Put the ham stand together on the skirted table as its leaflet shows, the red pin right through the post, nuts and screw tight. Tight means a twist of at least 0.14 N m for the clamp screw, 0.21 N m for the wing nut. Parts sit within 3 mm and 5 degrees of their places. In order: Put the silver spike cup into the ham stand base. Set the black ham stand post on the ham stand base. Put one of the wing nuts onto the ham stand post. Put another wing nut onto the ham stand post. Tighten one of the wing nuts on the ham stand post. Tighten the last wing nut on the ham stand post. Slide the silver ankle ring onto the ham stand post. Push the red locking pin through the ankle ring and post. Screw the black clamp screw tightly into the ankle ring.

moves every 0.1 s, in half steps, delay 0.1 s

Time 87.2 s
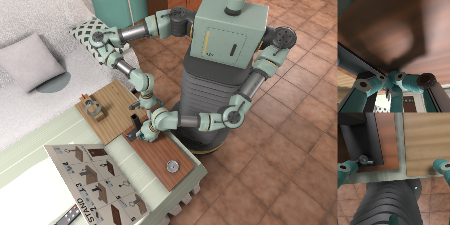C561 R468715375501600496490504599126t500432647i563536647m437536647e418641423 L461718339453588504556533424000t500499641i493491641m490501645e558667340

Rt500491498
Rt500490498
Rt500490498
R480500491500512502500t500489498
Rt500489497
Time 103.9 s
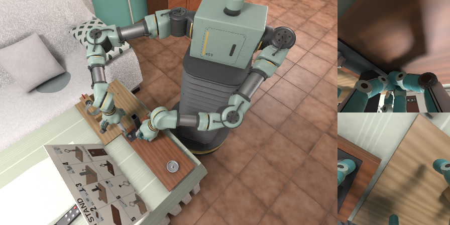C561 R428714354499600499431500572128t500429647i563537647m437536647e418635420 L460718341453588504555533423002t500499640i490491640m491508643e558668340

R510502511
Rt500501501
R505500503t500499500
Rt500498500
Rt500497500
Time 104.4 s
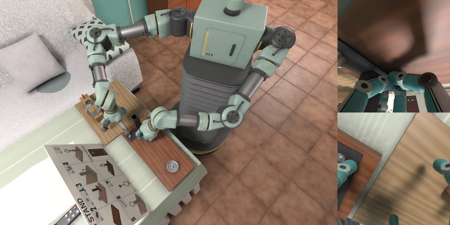C561 R429714356499600499431500572127t500431647i563537647m437536647e417635422 L460718341453588504555533423002t500499640i490491640m491508643e558668340

hold
Rt500497499
R504500499t500496499 Lm504496503
R508500500
R512500501t500496499
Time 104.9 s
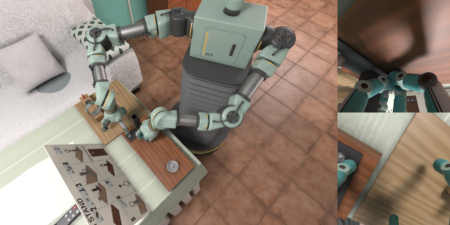C561 R429714356499600500431500572128t500430647i563537647m437536647e417635422 L460718341453588504555533423002t500499640i490491640m491508643e558668340

R514500502t500495498
R516500500
R517500498
R516500494t500496499
R517500492
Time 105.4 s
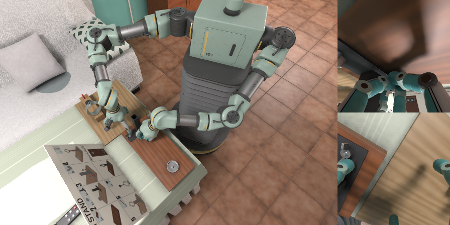C561 R432714357499600500431500572129t500427646i563537647m437536647e417635422 L460718341453588504555533423002t500499640i490491640m491508643e558668340

R513500489
R514500487 Lm503496503
R510500484
R509500482t500495499
R505500481
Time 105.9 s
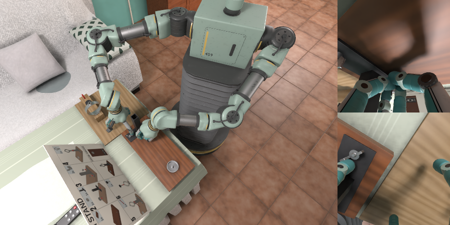C561 R434714355500600500431500572129t500428647i563537647m437536647e418635420 L460718341453588504555533423002t500499640i490491640m491508643e558668340

R501500482
R499500481
R497500481
R495500480
R490500481
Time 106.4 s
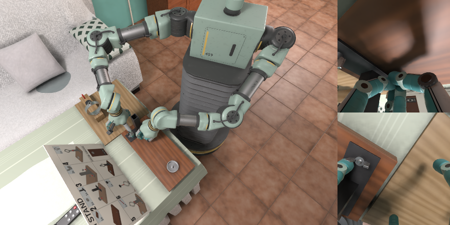C561 R435714352500600500430500572130t500426646i563537647m437536647e419636417 L460718341453588504555533423002t500499640i490491640m490508643e558668340

R488500482
R486500484t500498500
R485500486t500499500
R484500490
R484500492t500502500
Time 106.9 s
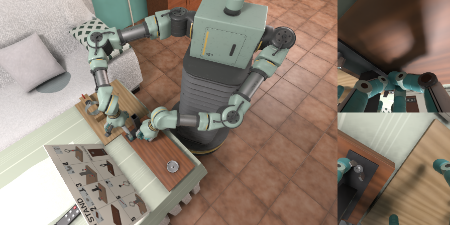C561 R433714350500600500430500572132t500423646i563537647m437536647e419636415 L460718341453588504555533423002t500499640i490491640m490508643e558668340

R483500496t500503501
R482500498
R482500499t500504501
R483500504
R484500506t500505501
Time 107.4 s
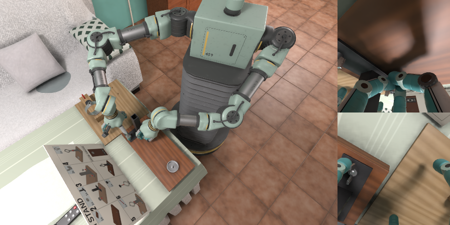C561 R430714349500600499430500572132t500424646i563537647m437536647e419636415 L460718341453588504555533423002t500499640i490491640m490508643e558668340

R487502509t500505501
R489502512t500506501
R490502514
R492502515t500506501
R496502517
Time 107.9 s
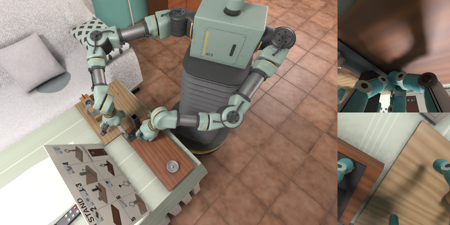C561 R428714351500600499430500572130t500426646i563537647m437536647e419635417 L460718341453588504555533423002t500499640i490491640m490508643e558668340

R500502516
R502502517t500505501
R506502516
R509502515
R509502515t500502501
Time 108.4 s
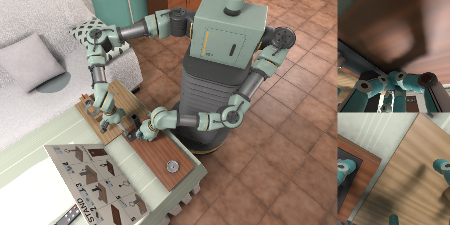C561 R428714354499600499431500572128t500430647i563537647m437536647e418635420 L460718341453588504555533423002t500499640i490491640m491508643e558668340

R512500511
R515500508t500499500
R516500504
R516500502t500497499e500496500
R516500500t500497499e500496498
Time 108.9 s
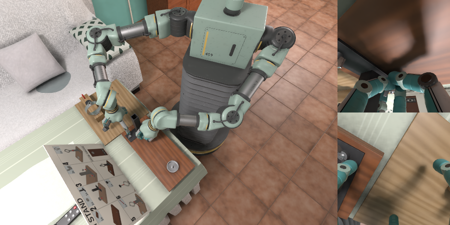C561 R430714356499600499431500572127t500431648i563537647m437536647e417635422 L460718341453588504555533423002t500499640i490491640m491508643e558668340

R516500496t500496499e501496496
R516500494t500495499e501498494
R515500491t500495499e502500490 Lm503496504
R513500489t500494499e503500488
R512500486
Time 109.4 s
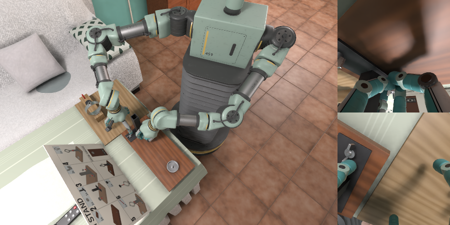C561 R433714356499600500431500572128t500430647i563537647m437536647e418635421 L460718341453588504555533423002t500499640i490491640m490508643e558667341

R510500484t500494499
R509500482t500494498
R505500481t500494498
R501500480
R497500481
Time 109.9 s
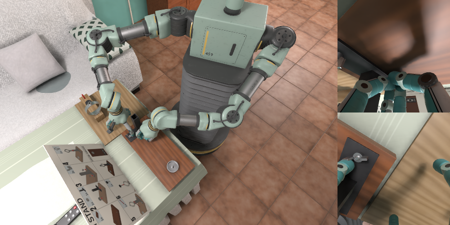C561 R435714354500600500430500572130t500427646i563537647m437536647e418635418 L460718341453588504555533423002t500499640i490491640m490508643e558667341

R495500480
R493500480
R491498479
R486498480t500495499 Lt500510504
R500502498500500500500 L499502496500500500500
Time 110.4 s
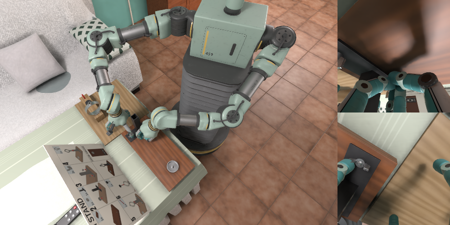C561 R435714352500600500430500571129t500428646i563537647m437536647e419635416 L460718341453588504555533423002t500499640i490491640m490508643e558667341

R502502500 Li508501505
hold
Lt500507504m504494502
hold
Rt500499500
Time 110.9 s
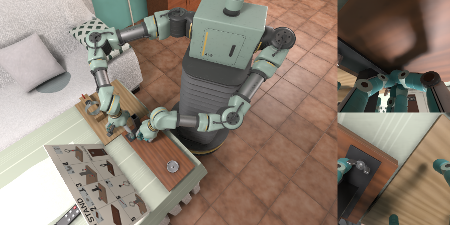C561 R435715351500600500429500570132t500424646i563537647m437536647e419635416 L460717340453588504555533423003t500503641i494491644m490511645e558667340

R501496502t500500501 L504508501
R506496501t500501501 L504516501m505493501
Rt500502500 L504526501i503502501
R504496501t500502500 L504534501
R498498500t500502500 L504538499e496510509
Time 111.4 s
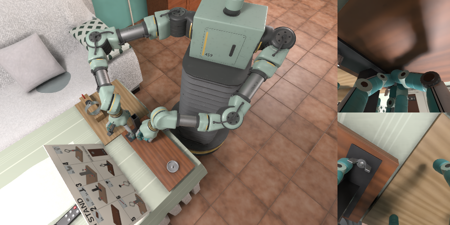C561 R435715352500600500430500571131t500425646i563537647m437536647e419635417 L459718340452588503554533423003t500503641i495491644m489511645e558667340

R491500494 L506540500
R484502490
R481502485t500501500
R475502483
R471502482t500502500 Lt500496499i493509493m518499494
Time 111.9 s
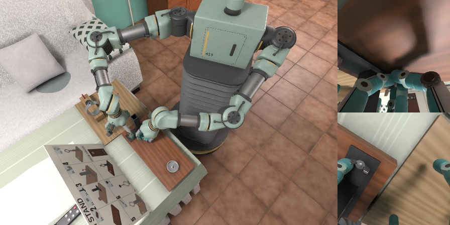C561 R434715351500600500429500570131t500425646i563537647m437536647e419635416 L460718340451587502554532422003t500503641i495491644m489510644e558667340

R469502484t500503501 L504538501t500484491i480518479m532506479
R466502487t500504501 Lt500476483i473523466m541510465
R468502488t500506502 Li478522470
R468500490 Lt500482486i486521478m539508468
Rt500510503 Lt500487491i492521485m529501480
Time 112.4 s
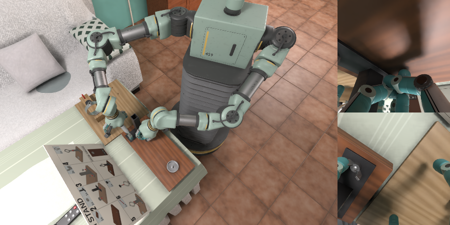C561 R432715350502600501426501567134t500420645i563537647m437536647e419635415 L458718340451587502553532422017t500491635i478493631m500517634e557667341

Rt500513503 L513534499
R476500490t500515503 Lt500519512i527505516m497482511
Rt500515503
Rt500516503 Li527505514
Rt500517503
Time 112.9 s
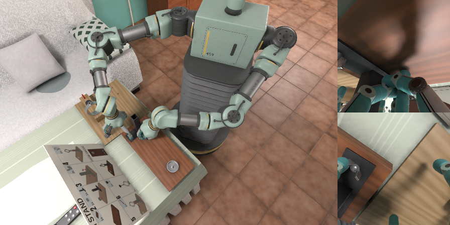C561 R432715350501600501425501566133t500421645i563537647m437536647e419635415 L460718341452588503554532422017t500489637i480492635m496516640e558667340

Rt500518504
Rt500518504 Li523504511m499482508
Rt500519504 Lt500517508
Rt500519503
Rt500520503 Lm499482509
R471502493t500521503
Lt500516508i522503512
R467502492t500521503 L500542494
R465502491t500522503
R463502491 L498544493
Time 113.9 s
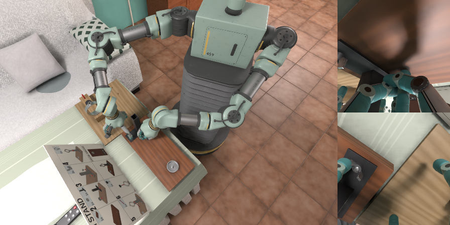C561 R432715350501600501425501566131t500424646i563537647m437536647e420636415 L460717341452588503554532422015t500491638i481493635m496516640e558667340

R461502490t500523503 L498546493t500515507m499481509
hold
Rt500524503 Li521502511
Rt500525503 Lm498481510
Lt500514506
Rt500526503
Rt500527503 Li519502510m499481509
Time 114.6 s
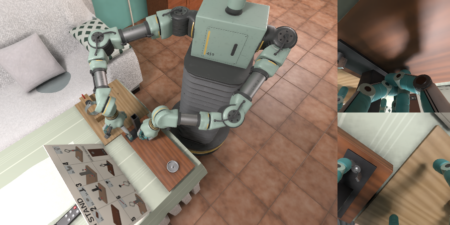C561 R432715349502600501424501565132t500424646i563537647m437536647e420636414 L460717341452587502554532422012t500494638i482494636m496517640e557667340

Lt500511505i518502509m500481509
Rt500528503 Li517502509
Lt500510505i516502509m501482509
Rt500529503 L500546492m501482508
Lt500509504
Rt500530503 Lm500482508
Lt500510505i517501510m499481509
Rt500530503 Lt500513506i519500511m498480510
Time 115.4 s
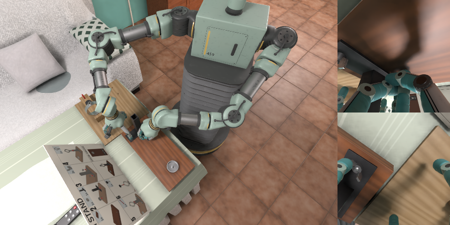C561 R432715349502600501424501565131t500425646i563537647m437536647e420636414 L460717341452587502554532422011t500495638i482494636m494516642e558667340

Li519500510m499481509
Rt500530502
Lt500511505
Rt500530502 Lm498481508
Rt500530502
Li518500510
Rt500530502
Lm498481509
hold
hold
Rt500531502
Lm497481509
Rt500531501 Lt500510505
Lm497482509
hold
Li518499510
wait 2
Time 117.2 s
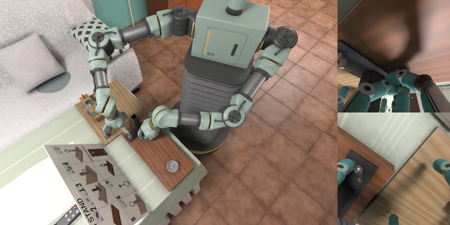C561 R432715349502600500424501566129t500427647i563537647m437536647e420636414 L461717341451587502554532422011t500496638i483493636m494516642e558667340

Lm496482509
R473502501499514504500
R492498508500508502500
R499478512t500510501i494496499m506497499 Li517499510
R490446514502516500500t500502500i491495499m509495499
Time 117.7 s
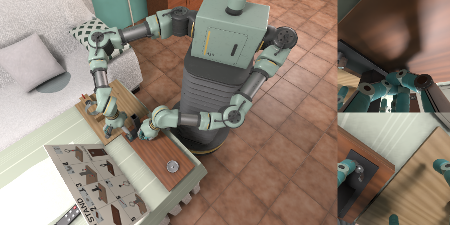C561 R433714349501600500424501565127t500430647i563536647m437536647e420635414 L460717341451587502554532422011t500496638i483493636m495517642e558667340

R478410515502534500500t500498500i491495500m509495500 L512530493t500511505i515494510m492486510
R470384513500552500500t500495499i490494500m510494500 L535498490t500515505i519492510m488484510
R464374520500566500500i489494500m511494500 L570474485t500519504i523490509m485482509
R458370527502574500500i490494500m510494500 L608456480t500518504i519492506m485483507
R448378541501576502500i490494500m510494500 L639442482t500510502i512497502m493488501
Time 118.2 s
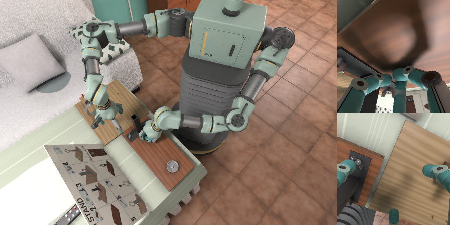C561 R426696352501600500446500584104t500429646i547527647m453528647e417628420 L466717339454589503555532423011t500510642i501486644m484503650e562667337

R434394556501578502500i490494500m510494500 L662448481t500504502i508501501m500491499
R415426567500578502500i490494500m510494500 L668460479i505504500m503494498
R397462573500578500500i490494500m510494500 L667468476i504505500m503497498
R391492573500574500500i490494500m510494500 L665472474t500500501i503504500
R394512570502570500500i489494500m511494500 L664474471i502503501m502500499
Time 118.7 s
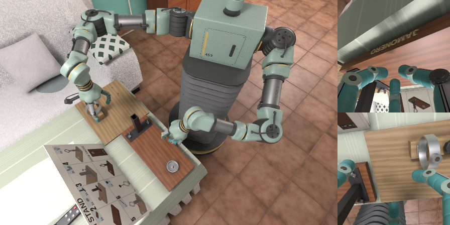C561 R413680362500600500492500600085t500428646i535520647m465520647e416622433 L494708335453588503555532423019t500517644i511487646m483492649e591665324

R411522560501558502500i489494500m511494500 L666474472t500499501
R434530547501542502500t500515500i497499499m503498499 L668472472t500499501i501501500
R459528533500526502500t500521500i495497497m505497497 L667472474i500501500m501500499
R479520517t500515500i497498500m503498500 L665472474e661464524
R492508508t500514500i498498501 L665474474i500501500e660460536
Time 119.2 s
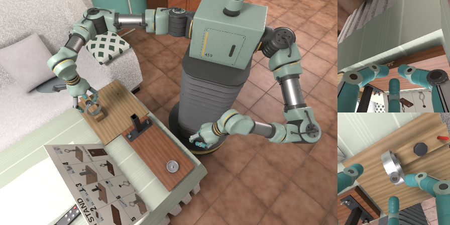C561 R395685374500600500531500595055t500445646i522513645m478513645e415624441 L530703328453588503555533423017t500516646i513491646m485493647e624662322

Rt500512500 L664474473t500500501i501501500m501499499e655456548
Rt500512500 L664474473e652452559
Rt500512500 L664474473
Rt500512500 L664474473
Rt500512500 L664474473
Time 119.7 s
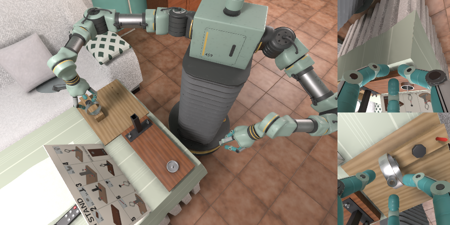C561 R394686374500600500532500595041t500462647i521512647m480512647e415625442 L562698322453588504555533423016t500516647i514492646m486492646e656653332

Rt500512500 L664474473
Rt500502499i495498498m504498498 L664474473
Rt500502500i499500500m499500500 L657474474
Rt500502499i498499499m502499499 L649476476
Rt500507498i495497498m505497498 L629478479
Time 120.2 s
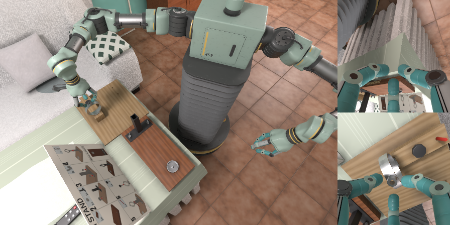C561 R395686374500600500532500595032t500473646i519511646m481511646e415625442 L595693316453588504555533423016t500516647i514492646m486492646e680641351

Rt500502501i502501501m499501501 L605482483
Rt500500501i499500500m501500500 L575486490
Rt500499501i504502501m496502501 L545490495
Ri502501501
Rm497501501
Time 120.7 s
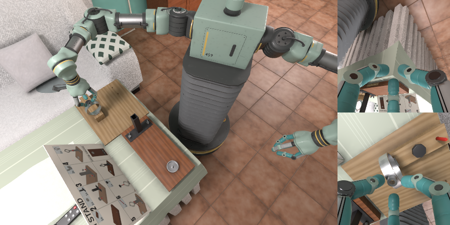C561 R395686374500600500532500595029t500476646i519511646m481511646e415625442 L612690313453588504555533423016t500516647i514492646m486492646e688634362

hold
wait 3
R503496505
R502496507
hold
hold
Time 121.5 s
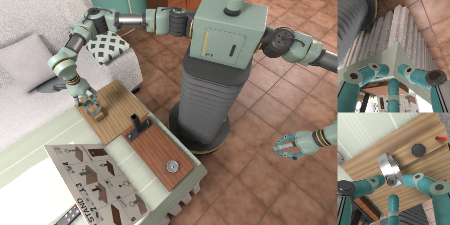C561 R395686374500600500532500595031t500476646i521512647m479512647e415625442 L613690313453588504555533423016t500516647i514492646m486492646e689633362

R501496502
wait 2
R501508496
R501518494500498500500
R501526494
R501526496
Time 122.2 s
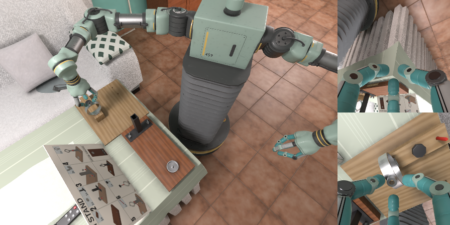C561 R395687374500600500531500595031t500476646i521512647m479512647e415625442 L613690313453588504555533423016t500516647i514492646m486492646e688633362

R500518498
hold
hold
hold
hold
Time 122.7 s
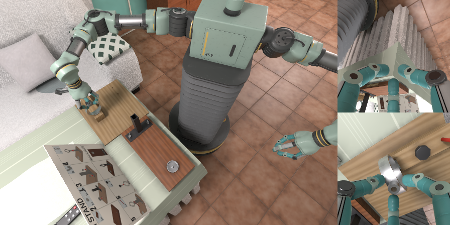C561 R395690373500600500531500595031t500476646i521512647m479512647e415627441 L613690313453588504555533423016t500516647i514492646m486492646e688633362

Rt500504500i495497500m505498500
hold
Rt500504500i495497500m505498500
Rt500504501i495497500m505497500
Rt500504500m505497499
Ri499499499m503498499 L500498502
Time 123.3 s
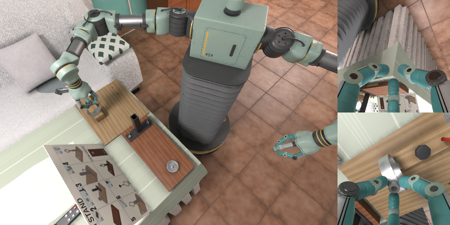C561 R395690373500600500531500595020t500482647i515508647m483510648e415627441 L613690313453588504555533423016t500516647i514492646m486492646e689633362

Rt500504498i493496496m508496496
Rt500509495i486492492m515492492
Rt500514492i479489487m521488487
Ri482489488m516491490
R501498502t500511494i485490490m513492493
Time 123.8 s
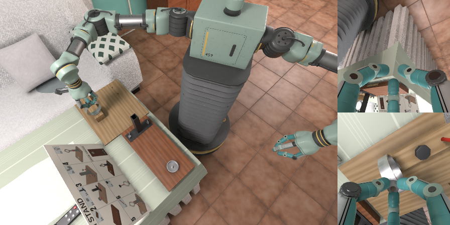C561 R395690373500600500531500595011t500485645i511507645m489507644e415626441 L613690313453588504555533423016t500516647i514492646m486492646e688633362

Rt500510495i487490491m511493494
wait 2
R500456502
R500412502
R502364499t500512494i486489490m512493493
R513340497t500514493i484487489m514491492
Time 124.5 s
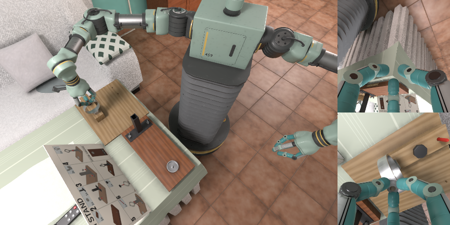C561 R394683373500600500531500595012t500485645i511507645m488506645e415625441 L612690313453588504555533423016t500516647i514492646m486492646e688633362

R540340488t500515492i482486487m516490490
R570352476t500516491i481486486m517489489
R604378464e512440462
R627402454500500500500e513448450
R643424448e515454442
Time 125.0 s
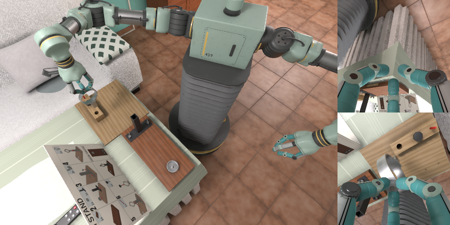C561 R406655369500600500531500595011t500485645i512506645m489506645e416614438 L612690313453588504555533423016t500516647i514492646m486492646e689633362

R650436445
R654448444i481486486m515489490
R654456444
R650466447
R638476451
